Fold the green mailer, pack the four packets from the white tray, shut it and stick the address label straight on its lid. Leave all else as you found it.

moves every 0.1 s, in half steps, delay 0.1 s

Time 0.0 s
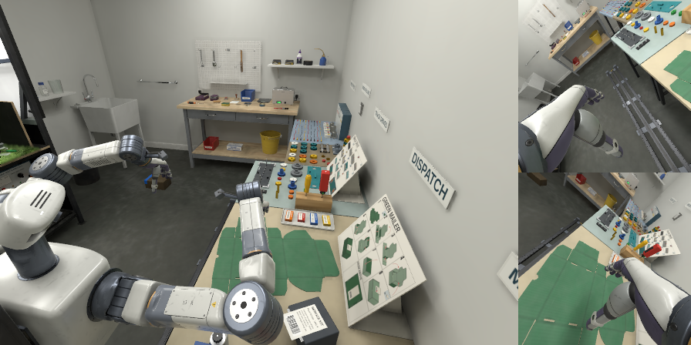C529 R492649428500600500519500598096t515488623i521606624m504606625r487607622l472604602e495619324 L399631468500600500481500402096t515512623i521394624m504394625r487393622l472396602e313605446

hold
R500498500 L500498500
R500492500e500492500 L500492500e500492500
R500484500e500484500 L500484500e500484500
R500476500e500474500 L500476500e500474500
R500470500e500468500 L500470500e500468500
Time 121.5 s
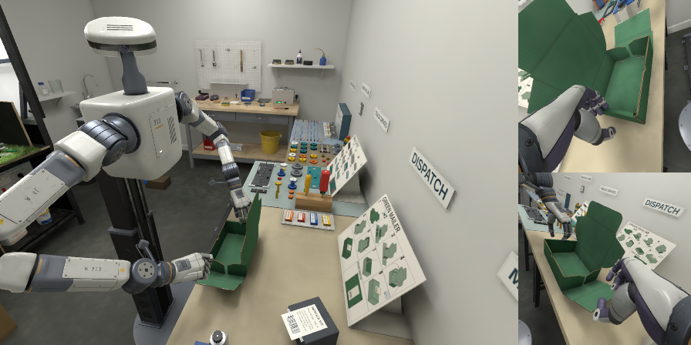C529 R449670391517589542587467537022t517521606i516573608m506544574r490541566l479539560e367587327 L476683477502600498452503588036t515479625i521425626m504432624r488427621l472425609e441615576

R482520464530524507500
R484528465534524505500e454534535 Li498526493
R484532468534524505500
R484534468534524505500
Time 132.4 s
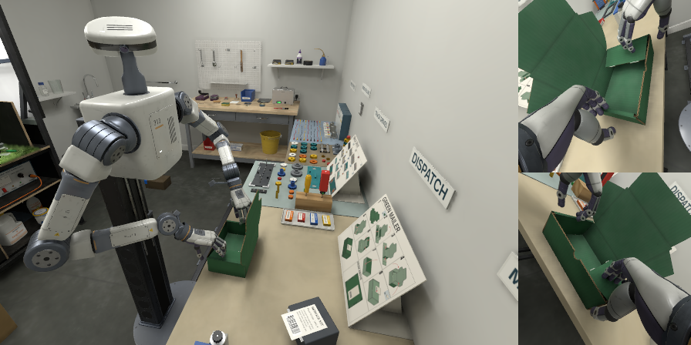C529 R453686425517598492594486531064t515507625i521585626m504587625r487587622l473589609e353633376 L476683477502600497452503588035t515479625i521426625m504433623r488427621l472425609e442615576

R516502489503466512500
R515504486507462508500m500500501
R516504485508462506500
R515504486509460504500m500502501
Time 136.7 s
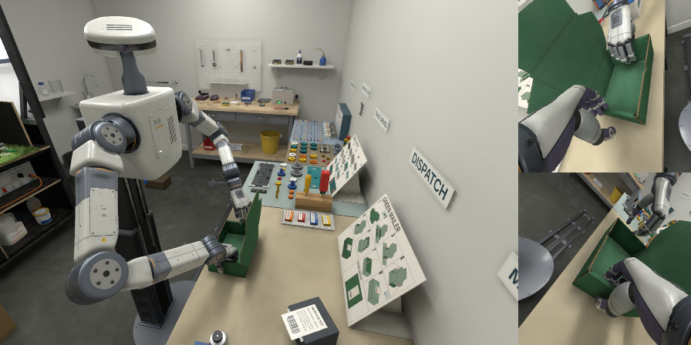C529 R464697420505600499521499598023t514527623i521564625m504566625r487564622l472565609e412614340 L476683477502600497452503588035t515479625i521426625m504433623r488427621l472425609e442615576

R501508496510500500500t503523493i499488497
R500508493511500498500t503524492i499487496m500496499
R500508493511500498500i499486496r501496499
R500508493510500497500t503524491i500485495m501495498 Lm509462503
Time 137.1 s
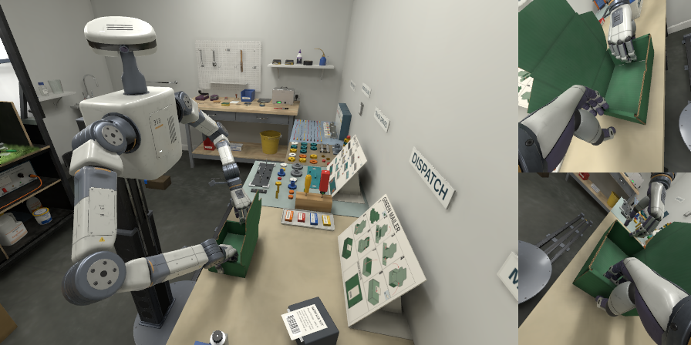C529 R464697419506600505521494598021t515530623i521565625m504565624r487564622l472563609e411613339 L476683477502600497452503588035t515479625i522426625m505433623r488427621l472425609e442615576

R500506493510500497500i500484495m501494498r501494498
R500506493510500497500t503524491i499483494
R500506493508500499500
R501504496508500499500t503525491i499481494m500492498r500494498l500498500 Lm508462503
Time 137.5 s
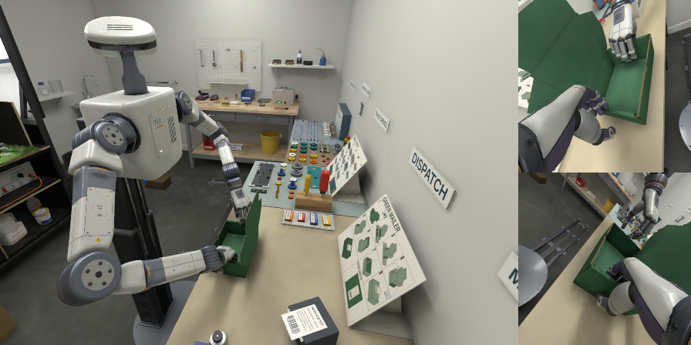C529 R464697418508599511520487597017t515533622i521564625m504565624r488564622l472563609e409613338 L476683477502600497452503588035t515479625i521426625m505433623r488427621l472425609e442615576

R501502496508500499500t503524491i500481494r500494498
R501504498502502501500t504525490i499481493m500492497r500494498l500498500
R502506501493502502500t504525489i499482493m500493497r500495498l500497500e516494499 Lm507462503
R502506507485500504500t504525489i499483493m500495498r500498500l500497500
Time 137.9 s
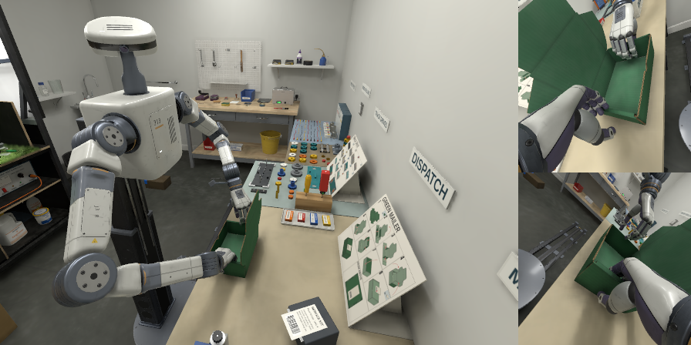C529 R463698417508599515520484597004t515539621i521557624m504559623r488559620l472561609e407613337 L476683477502600497452503588035t515479625i521426625m505433623r488427621l472425609e442615576

R504506505482500504500i499482493m500495499
R504508505482502504500t504527487m500494498
R502510504488502503500t504528486i498481492r500497499l501498500 Li498531489m506462503
R503510502493500502500t505529485i499481491
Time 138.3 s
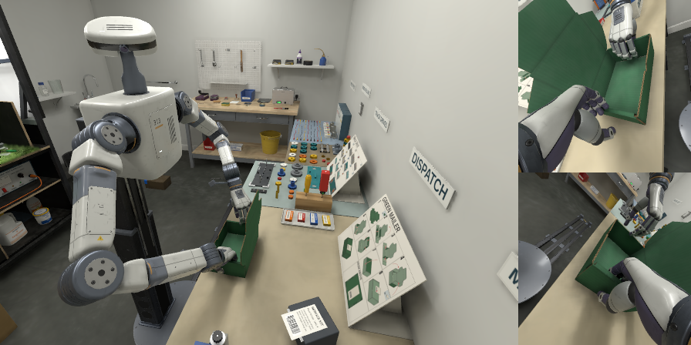C529 R463698417506600504521495598004t515539622i520557624m504558623r488558621l472559609e411612337 L476683477502600497452503588035t515479625i521426625m505433623r488427621l472425609e442615576

hold
Rt505531484i499480491m501494498r501497499l500498499
hold
Rt507532482i503479490m501493497r501496499
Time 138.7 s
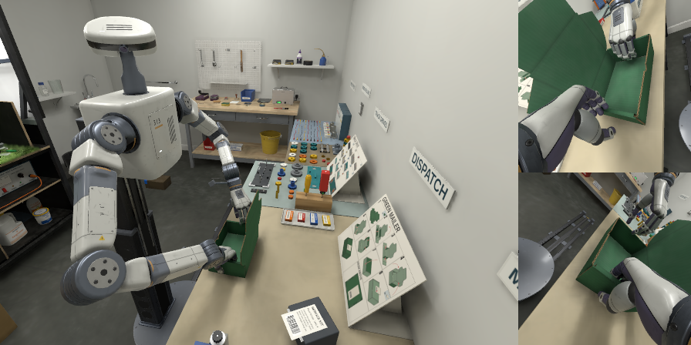C529 R463698417505600501521498598003t514539622i516556624m504558623r487558620l473558609e412612338 L476683477502600497452503588035t515479625i521426625m504433623r488427621l472425609e442615576

R504502498t507533482i503478490l500499500
R503502500
Ri498479490l499499500
hold
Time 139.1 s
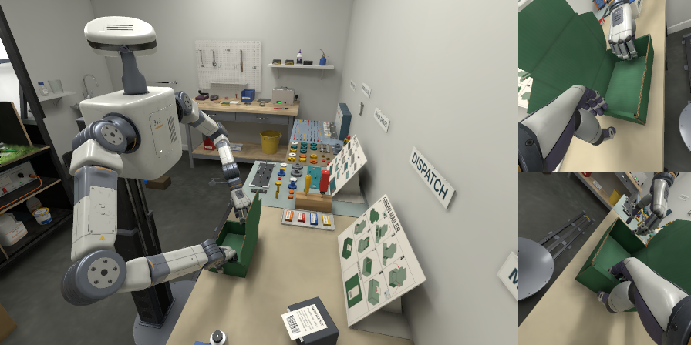C529 R464697417505600501521498598003t516539622i523557625m505557623r488558621l473558609e412612338 L476683477502600497452503588034t515479625i521426625m504433623r488427621l472425609e442615576

R503500500
R503500500
hold
Ri500478489m499492496r500495498
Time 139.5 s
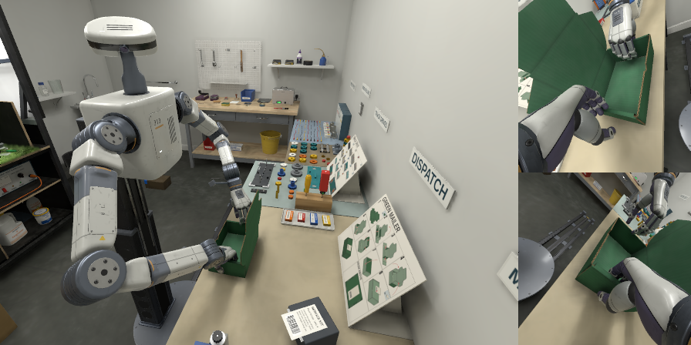C529 R463697417505600501520498598003t515539622i520557625m505558623r488558621l472558609e412612338 L476683477502600497452503588035t515479625i521426625m504433623r488427621l472425609e442615576

hold
Rt502517493i500489496m500496498r500497499l501500500
Rt501500500i501500500m501500500r501500500l501500500
Rt500498500i501502500m501502500r501502500l500502500
Rt500496500i500504500m501504500r500505500l500503500 Li499531490
Rt500489501i500511500m501511501r500509500l499514500
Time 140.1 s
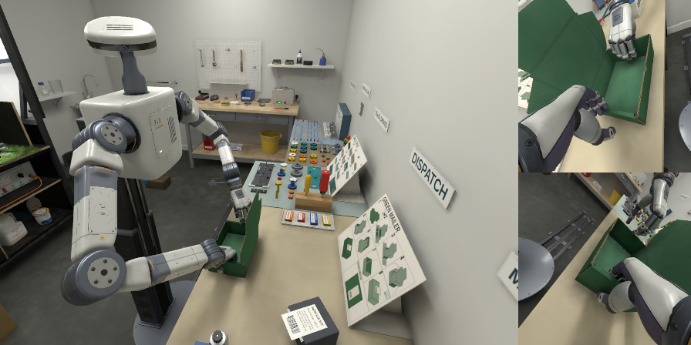C529 R463697417505600501521498598007t515537623i520559625m505559624r488559621l473558609e412612338 L476683477502600497452503588035t515479625i521426625m504433623r488427621l472425609e442615576

Rt500483501i500515500m500515501r499512500
Rt500487501i501510500m499509501r499510501l500510500 Li498530490m506462503
Rt500494501l501506500
hold
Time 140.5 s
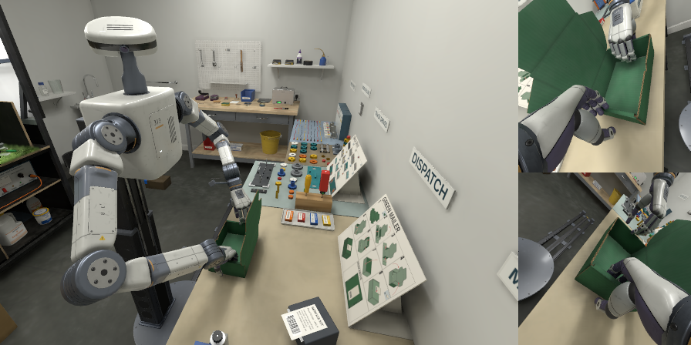C529 R464697417505600501521498598035t515522623i520572625m505573625r488571621l472572609e412612338 L476683477502600497452503588035t515479625i522426625m505433623r488427621l472425609e442615576

Rr500501500 Lm505462503
R503504500
R502506501
R502494501
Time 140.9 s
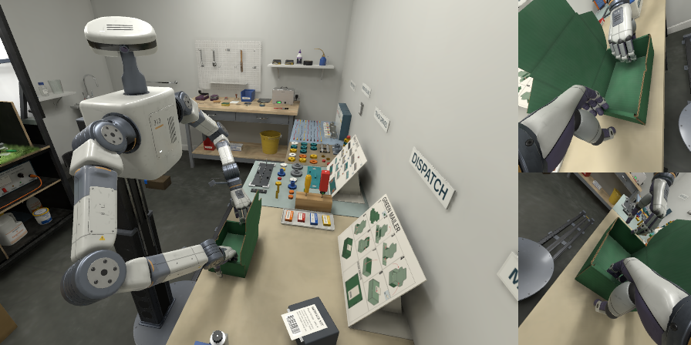C529 R464698417505600501521498598036t515521624i521572625m504572625r487573622l473575609e412612338 L476683477502600497452503588035t515479625i521426625m504433623r488427621l472425609e442615576

R502468501
R504444498499504502500
R506432495500512503500
R506436492501522506500
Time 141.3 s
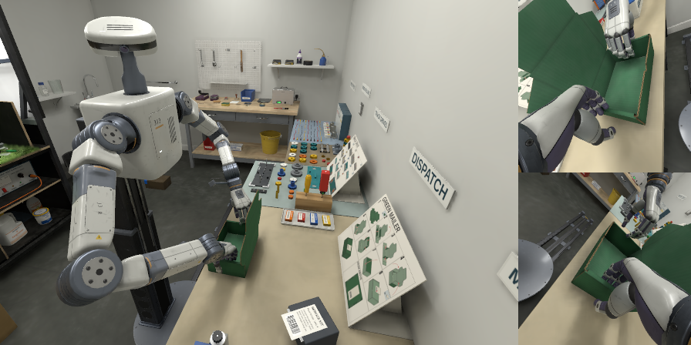C529 R463690417505600501523498597036t515521624i521572625m504572625r487573622l473575609e411610336 L476683477502600497452503588035t515479625i521426625m504433623r488427621l472425609e442615576

R507448490500530507500 Lm505462503
R506464489500538507500
R503478490501540506500
R497488490500542503500
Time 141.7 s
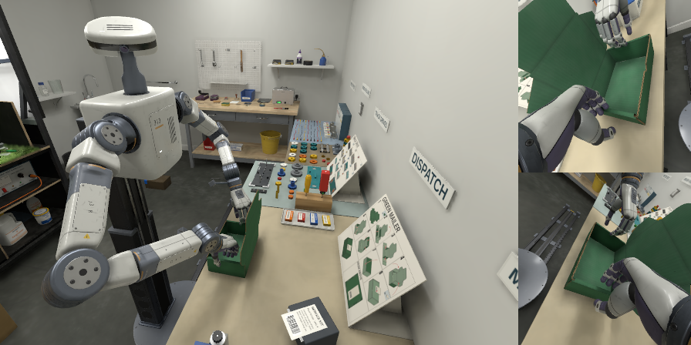C529 R464681415501600500543499590036t515521624i521572625m504572625r487573622l473575609e407606333 L476683477502600497452503588035t515479625i521426625m504433623r488427621l472425609e442615576

R493496492500542503500
R490500493500542500500
R492504494500542500500
R495510494500536500500
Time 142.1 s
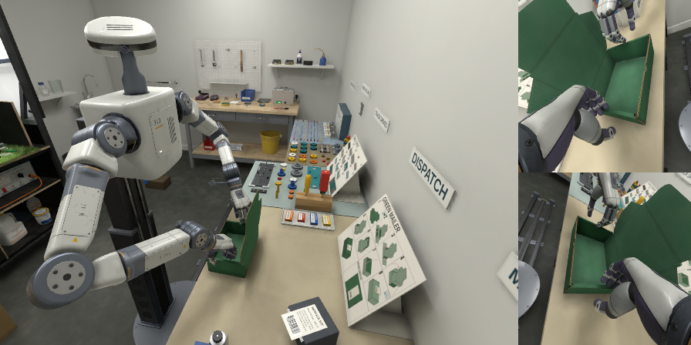C529 R462679414500600500566499575036t515521624i521572625m504572625r487573622l473575609e400608333 L476683477502600497452503588035t515479625i521426625m504433623r488427621l472425609e442615576

R498518496500530500500
R500524497500518500500
R500528500500510500500
R501528498m500501501 Li498530491
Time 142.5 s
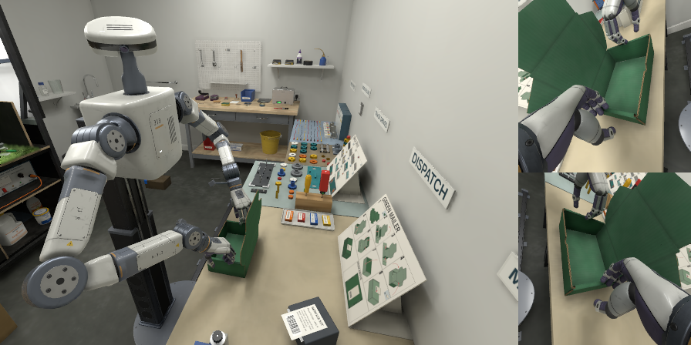C529 R462682413501600501579499562035t515521624i521572625m504571624r487573622l473575609e393612335 L476683477502600497452503588035t515479625i521426625m504433623r488427621l472425609e442615576

R498532496i500502501
R498532493m500504502 Lm505462503
Ri500503502m500505503
Ri500502501m500507505
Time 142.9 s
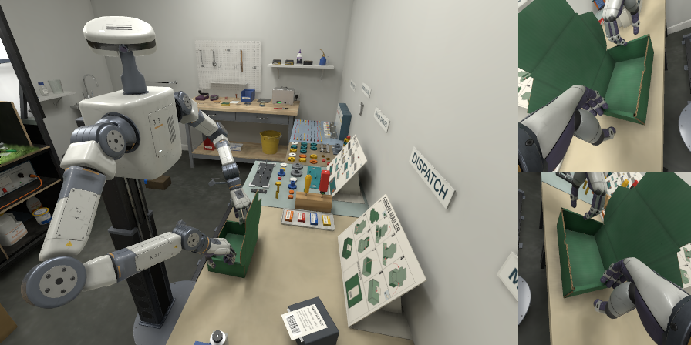C529 R462683414503600502579496561034t515521624i521573625m504567621r487573622l473575609e392613336 L476683477502600497452503588035t515479625i521425626m504432623r488427621l472425609e442615576

Rm500509505
Rm499510506
R496524495m499511506
R499520494i500499500m499512507 L499520504i498531490
R502516494m500514507 L502516504m506463503
R513512492m500515507 L513512502i499531490
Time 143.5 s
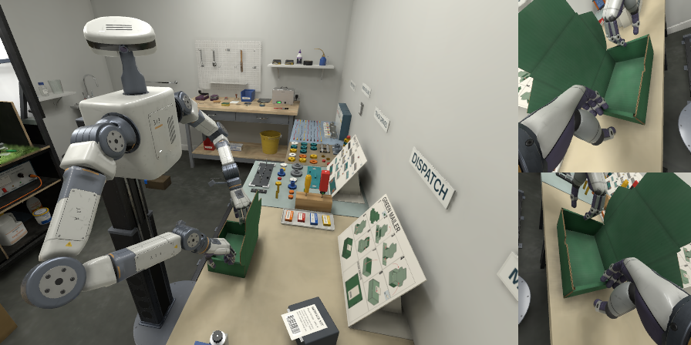C529 R462683414503600502579496561034t515521624i521574626m504567623r487573622l473575609e392613336 L476683477502600498453503588035t515479625i520425626m503432623r488427621l472425609e442615576

R528510489i500498500m499516507 L527508498m507463503
R545510486498498506500m499517506 L544508495505500504500m508463503
R555512486i499497499m499517505 L552508491
R561512486i499496499m499518504 L556508489
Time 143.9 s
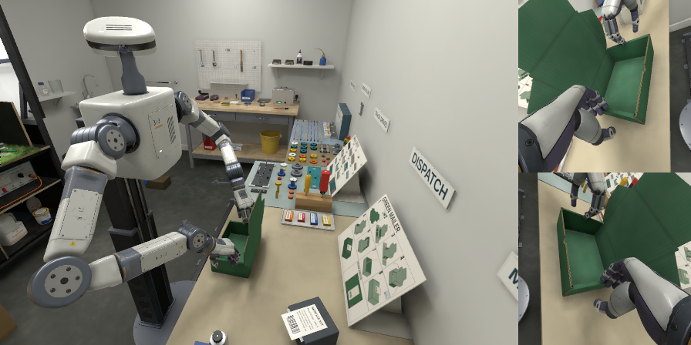C529 R467682412502600501579498561036t515521624i522575626m504569626r487573622l473575609e395613336 L481683476500600499452501588035t515479625i521425626m504432624r488427621l472425609e444615574

R559512484498498503500 L557508488
R559514484m499519503 L555508486503500500500i499532489
R561514486i499495499 L554508488
R561514486m499520503 L554508488502500501500
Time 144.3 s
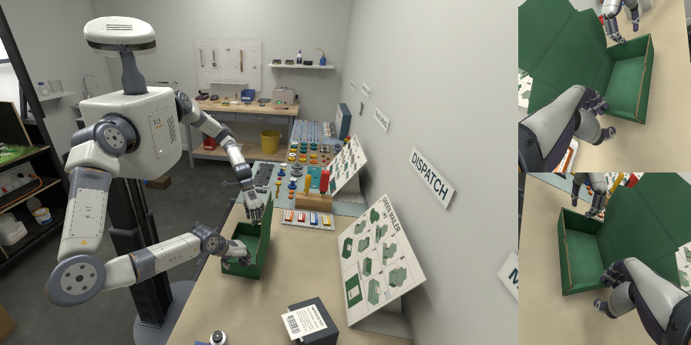C529 R478682410501600501578498562036t515521624i522575626m504569626r487573622l473575609e402613337 L491683474501600500451501587035t515479625i522425626m505432624r488427621l472425609e450615571

R558512486499498502500i498494499m499521503 L553508490m506463502
R547512488 L543508490
R534512491i498493499m499521503 L530510493m505463502
Ri499491499 Li498510496m504473502
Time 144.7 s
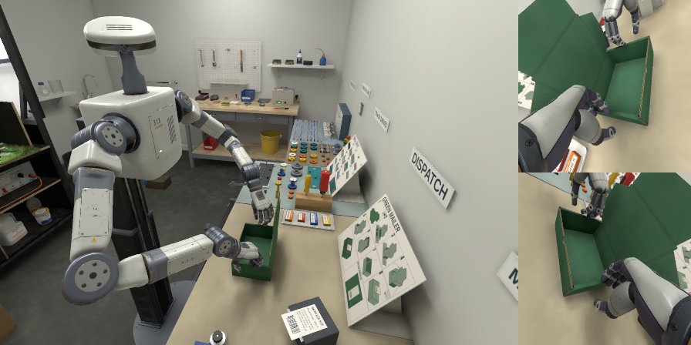C529 R487682408502600501578498562038t515521624i521576626m503572626r487573622l473575609e409614338 L500682472501600499451501587031t515479625i520450618m509416626r488427621l472425609e455615567

R507514498i499490499m500518502 L508512499i500480508m497506501
R504514498498498503500 Li501474510m494524500
R502514497i498490498 Li502479506m494527499
Ri498489498m501518502 Li501480504m497520497
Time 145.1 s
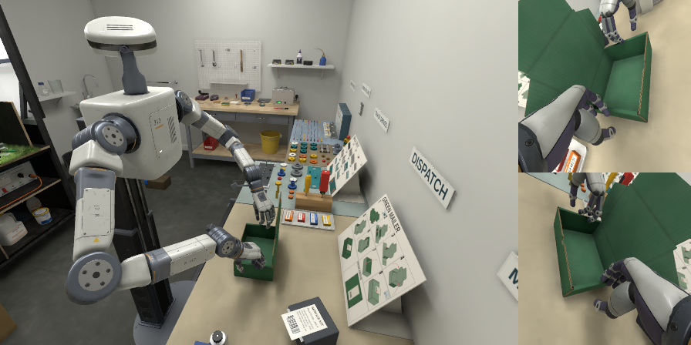C529 R488682408502600501578498563038t515521624i521575626m503574626r487573622l473575609e410614339 L501683473500600500451500587038t515479625i520444622m507409628r488427621l472425609e456616566

Rm501517502 Li502478504m498522496
Ri498488498 Li502475505m498524495
R500512497m501516503 L500504500t500503500i503468505m498521495r500496500l500497500
R500504497i499488498 L499500502i503466504m498521494
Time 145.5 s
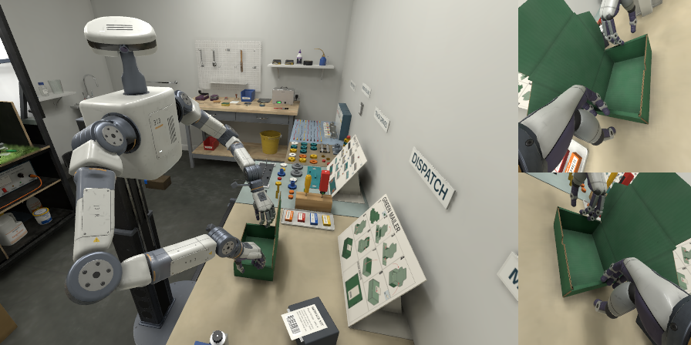C529 R489682408502600501578498563038t515521624i521575626m503575625r487573622l473575609e410614339 L501682472500600499452501588036t515479625i520441622m506416627r488427621l472425609e456615566

R501492496499502504500m502514503 L500496507503496502500i502468502m498519494
R502476487505506504500i499485497 L501478516503492500500i499502500m499515495
R504462475510510503500i498483496m501507501 L501468526503484500500i498514500m499511496
R502458467520518500500i500504500m499489498 L503470530500476500500i498516500m500494503
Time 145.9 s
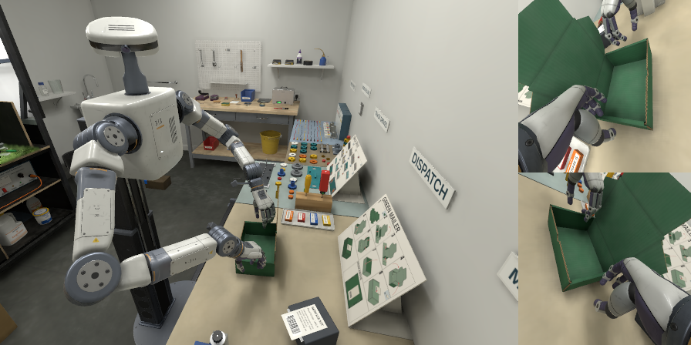C529 R489679406500600504579498561039t515521624i520563624m505588628r487573622l473575609e410613338 L501680473500600500449500586042t515482625i522412626m504436621r488424621l472422609e456615567

R504462455526524499500i501509502m499486497 L511480538500468500500m500488504
R506468449529526502500i501510502m499488497 L525488546500464500500
R509470452530526500500m500494499 L536494549500462500500m500494502
R509472452530528500500 L551500556500462500500m500498501
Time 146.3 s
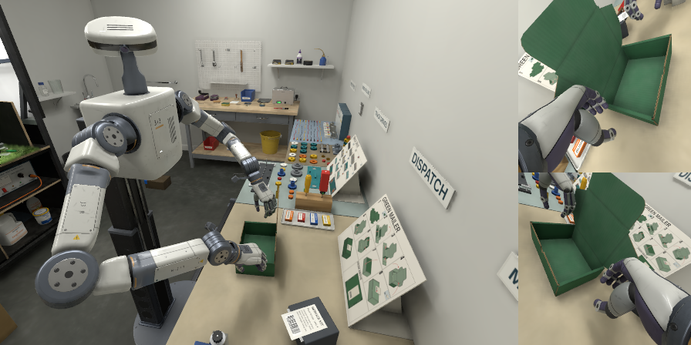C529 R490671398502597523589488544037t515521624i521572625m504574625r487573622l473575609e403604331 L505676482500600500429500571042t515482625i521424626m504425625r488424621l472422609e450613572

R509470454530528503500 L559504562500462500500
R514470458531526506500 L565504564500462500500
R520470463531524506500e495472486 L569506562501462498500e503496502
R528472466531524508500 L574514555501462498500
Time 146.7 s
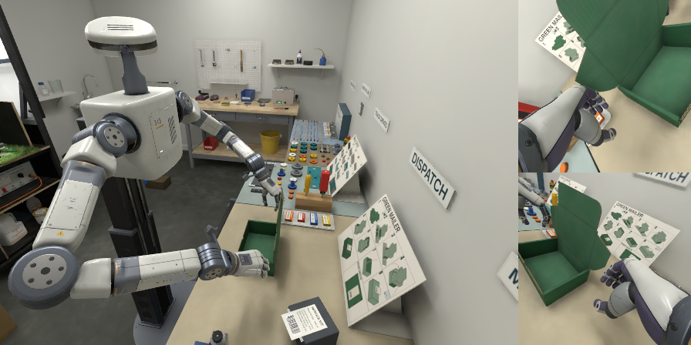C529 R492665391505592540595483526036t515521624i521573625m504572625r487573622l473575609e399600328 L515676493500600500415500553042t515482625i521424626m504425626r488423621l472422609e449613574

R533472470532524511500 L580524547500464500500
R533472472533522512500 L582536534500468500500
R532472474532522511500 L580540523500474500500
R530472473532522511500 L564536515501480498500
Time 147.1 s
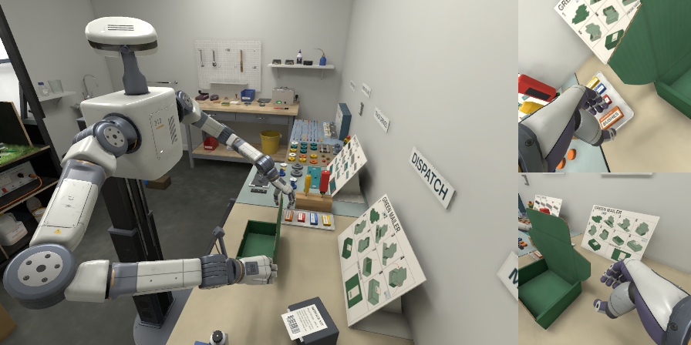C529 R499659385507581558599487507036t515521624i521573625m504572625r487573622l473575609e399598327 L531681502499600500405500531042t515482625i521424626m504425626r488423621l472422609e451615570

R530472473532522511500 L543524510501486498500
R529472472532522511500 L519512504
R526474475529520512500
R522480481523516510500
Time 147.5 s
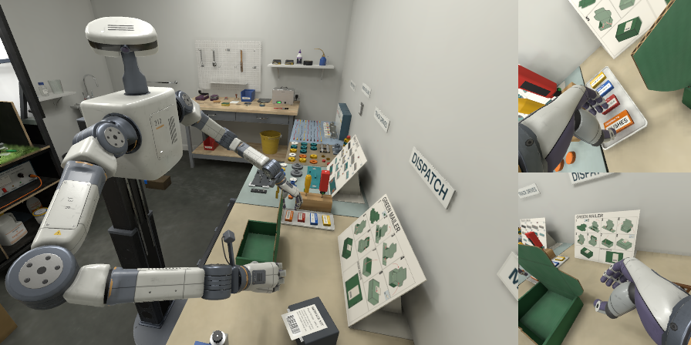C529 R505653380511568573599495490036t515521624i521573625m504572625r487573622l473575609e399599328 L538686504500600500403500523042t515482625i521424626m504425626r488423621l472422609e454618564

R516486489515512506500 L500500500
hold
hold
hold
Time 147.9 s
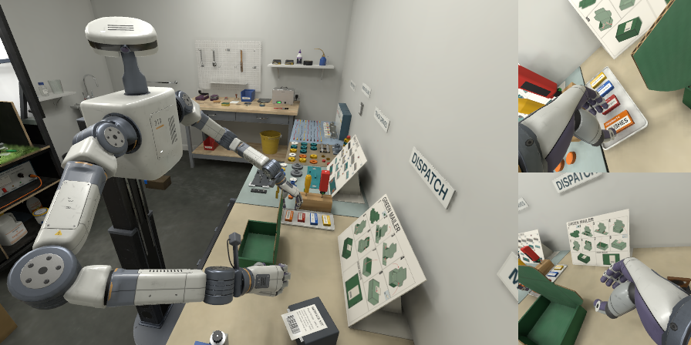C529 R508650379513561578599500483036t515521624i521573625m504572625r487573622l473575609e400600328 L538686504500600500403500523042t515482625i521424626m504425626r488423621l472422609e454618564

hold
hold
R497502500 L498500499
L497498500
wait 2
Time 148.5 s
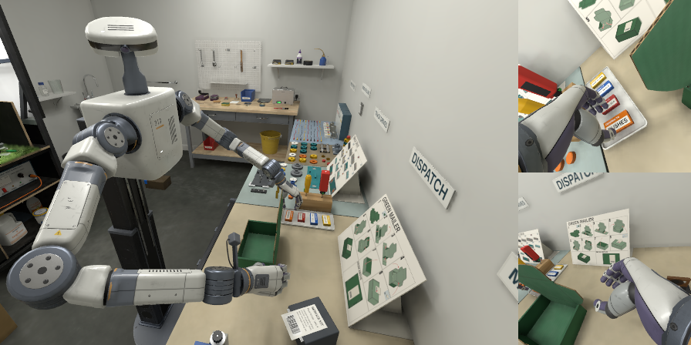C529 R507650379513562578599500483036t515521624i521573625m504572625r487573622l473575609e400600328 L538685504500600500403500523042t515482625i521424626m504425626r488423621l472422609e454618564

hold
L502510501
L502522501500498500500
L502540501500496500500
L503552502500494500500
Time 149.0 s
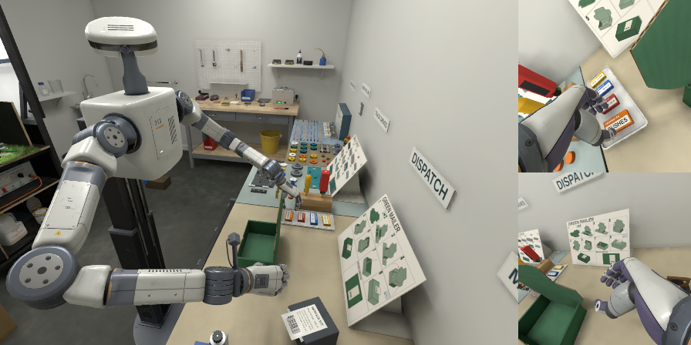C529 R507650379513562578599500483036t515521624i521573625m504572625r487573622l473575609e400600328 L538687504500600500403500523042t515482625i521424626m504425626r488423621l472422609e454619564

L502554504500494500500
L500546503
L500530503500498500500
L500518500
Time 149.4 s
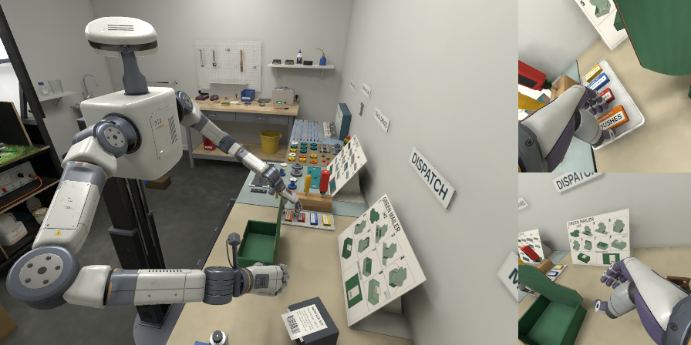C529 R507651379513562578599500483036t515521624i521573625m504572625r487573622l473575609e400600328 L538697505500600500402500520042t515482625i521424626m504425626r488423621l472422609e453623560

L500508500
hold
Lm501499500
hold
